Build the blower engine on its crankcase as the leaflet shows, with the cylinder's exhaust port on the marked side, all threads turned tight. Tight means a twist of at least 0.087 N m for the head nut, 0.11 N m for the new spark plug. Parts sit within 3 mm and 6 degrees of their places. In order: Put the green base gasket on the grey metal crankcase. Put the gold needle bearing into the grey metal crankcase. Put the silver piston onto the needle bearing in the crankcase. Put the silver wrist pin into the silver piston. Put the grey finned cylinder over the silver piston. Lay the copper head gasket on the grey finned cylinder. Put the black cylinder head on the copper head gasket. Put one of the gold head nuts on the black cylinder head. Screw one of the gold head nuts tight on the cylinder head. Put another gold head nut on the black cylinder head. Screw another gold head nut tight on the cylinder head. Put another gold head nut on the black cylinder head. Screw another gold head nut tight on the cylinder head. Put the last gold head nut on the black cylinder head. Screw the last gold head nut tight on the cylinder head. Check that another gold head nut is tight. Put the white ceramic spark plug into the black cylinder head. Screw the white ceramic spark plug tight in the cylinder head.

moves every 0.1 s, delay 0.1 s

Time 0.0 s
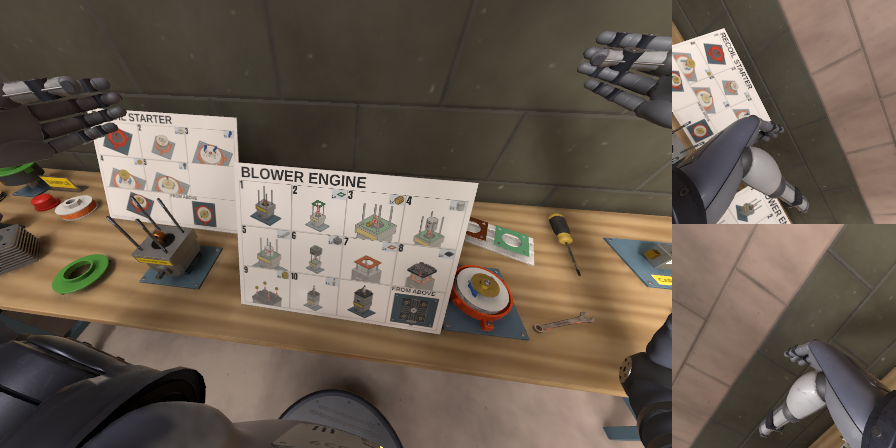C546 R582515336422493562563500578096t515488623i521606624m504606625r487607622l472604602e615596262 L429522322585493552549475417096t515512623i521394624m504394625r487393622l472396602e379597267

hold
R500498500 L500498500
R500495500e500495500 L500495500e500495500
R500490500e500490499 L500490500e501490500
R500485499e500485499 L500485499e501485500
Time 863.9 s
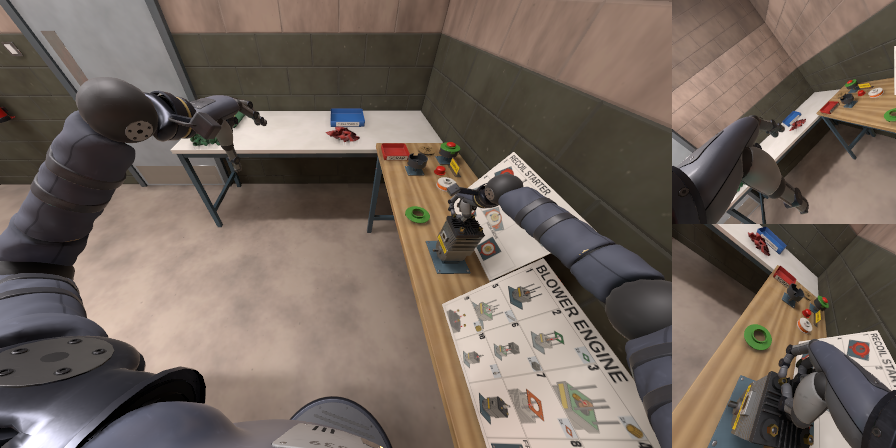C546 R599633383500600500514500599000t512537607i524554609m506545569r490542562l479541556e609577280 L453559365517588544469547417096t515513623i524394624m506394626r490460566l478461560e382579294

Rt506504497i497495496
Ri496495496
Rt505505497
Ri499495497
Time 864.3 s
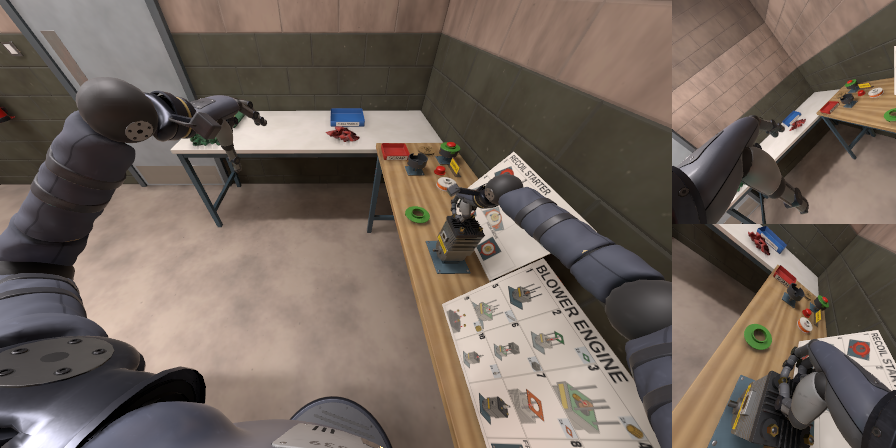C546 R599633383500600500514500599000t516535606i519555609m506545569r490542562l479541556e609577280 L453560365517588544469547417096t515513623i524394624m506394626r490460566l478461560e382579293

Rt502499500i500501500
Rt502498500i500505500
Rt501497500
R500500500t497499499i502503499
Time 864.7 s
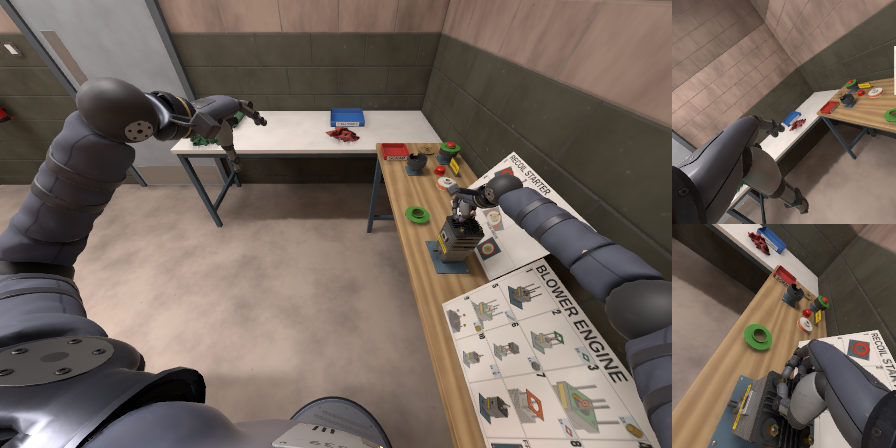C546 R599633383500600500514500599003t519533607i519558609m506545569r490542562l479541556e609577280 L453559365517588544469547417096t515513623i524394624m506394626r490460566l478461560e382579294

Rt493500500i506500500
Rt490502500i508497500
Rt492502500i507497500
Rt496503500i502495499
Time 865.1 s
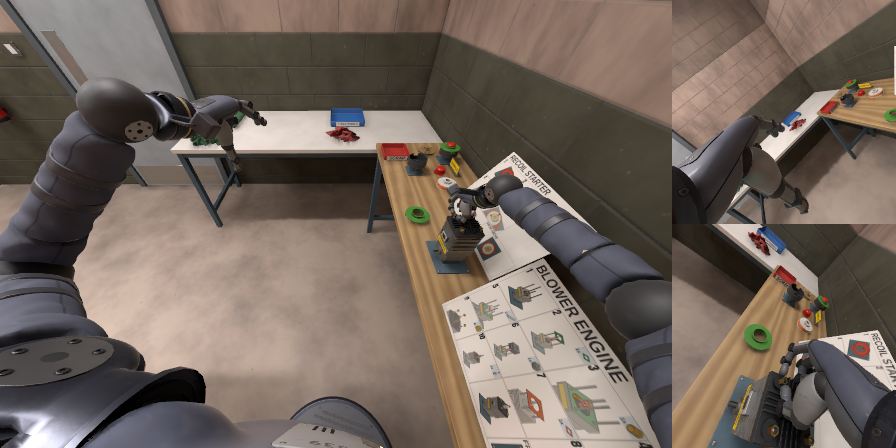C546 R599633383500600500514500599003t511533606i526558608m506545569r490542562l479541556e609577280 L453559365517588544469547417096t515513623i524394624m506394626r490460566l478461560e382579293

Rt502506499i498494498
Rt505508498i495492497
Rt506506499
Rt505504499
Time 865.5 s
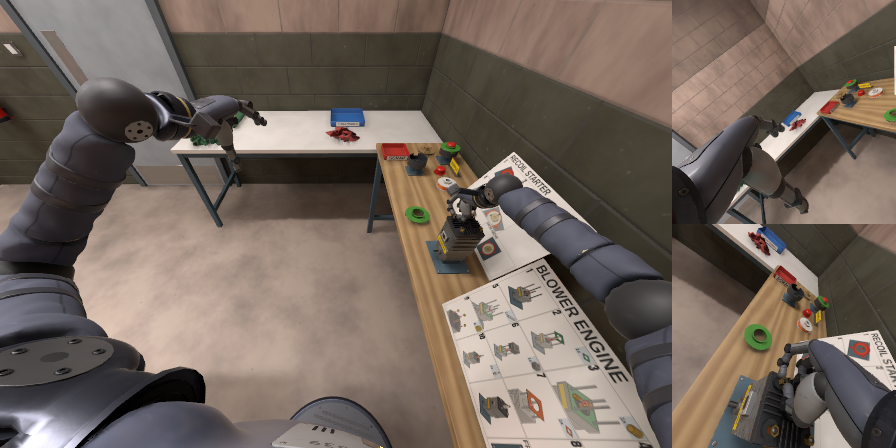C546 R599633383500600500514500599000t510538606i525554608m506545569r490542562l479541556e609577280 L453560365517588544469547417096t515513623i524394624m506394626r490460566l478461560e382579293

hold
Rt506504498i497495497
Ri496495497
Rt507504497
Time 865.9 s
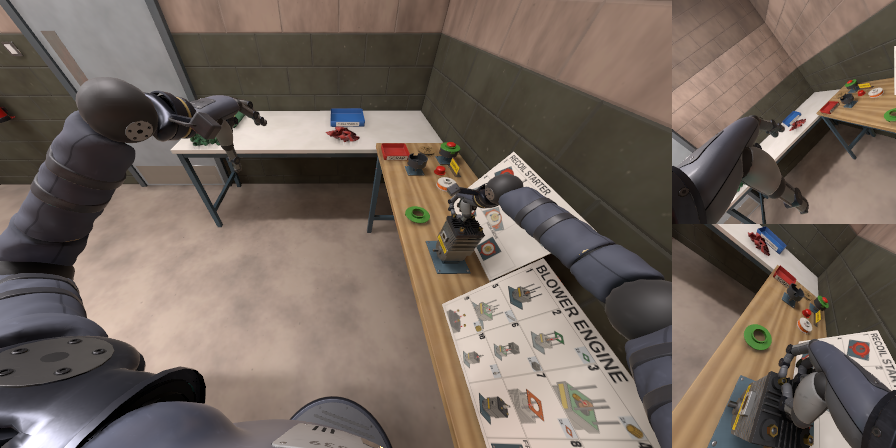C546 R599633383500600500514500599000t512537607i524555609m506545569r490542562l479541556e609577280 L453559365517588544469547417096t515513623i524394624m506394626r490460566l478461560e382579293

Ri497494497
Rt506505497
Ri499495497
Rt502499500i499500500
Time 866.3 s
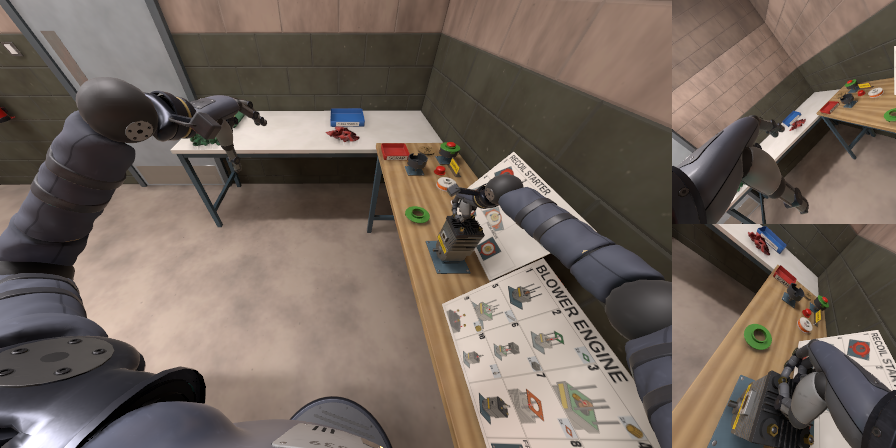C546 R599633383500600500514500599000t517535607i519555609m506545569r490542562l479541556e609577280 L453559365517588544469547417096t515513623i524394624m506394626r490460566l478461560e382579294

Rt501498499i499503499
Rt501497499i499505499
Rt499498499i501504499
Rt496500500i505501500
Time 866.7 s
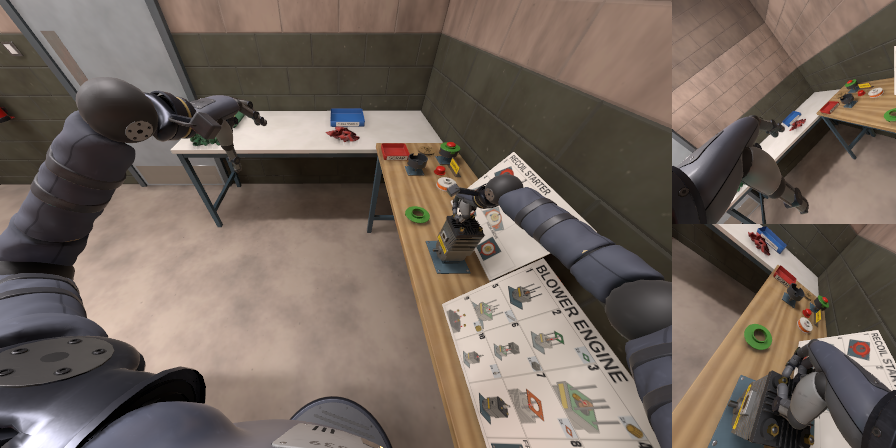C546 R599633383500600500514500599004t518533606i518559608m506545569r490542562l479541556e609577280 L453559365517588544469547417096t515513623i524394624m506394626r490460566l478461560e382579294

Rt491501500i508498500
Rt491502500i508496500
Rt494503500i504496500
Rt500505500i500494499
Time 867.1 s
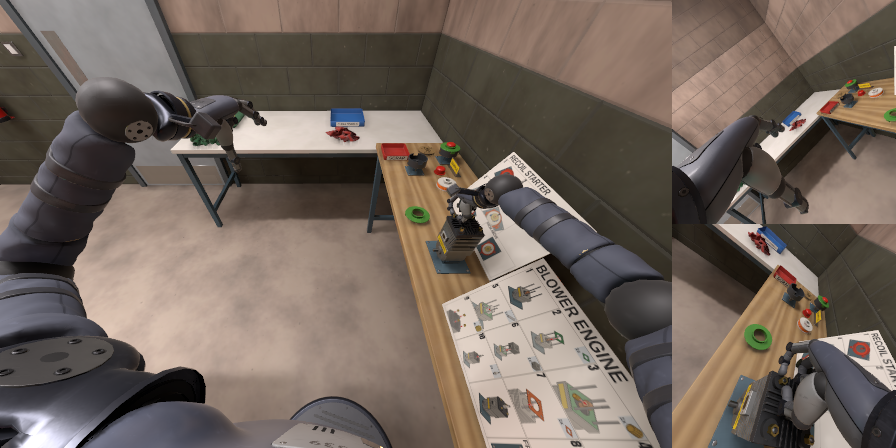C546 R599633383500600500514500599003t509533606i527557608m506545569r490542562l479541556e609577280 L453559365517588544469547417096t515513623i524394624m506394626r490460566l478461560e382579294

Rt504507499i496493498
Rt505507498i495492497
Rt505504499i496495498
hold
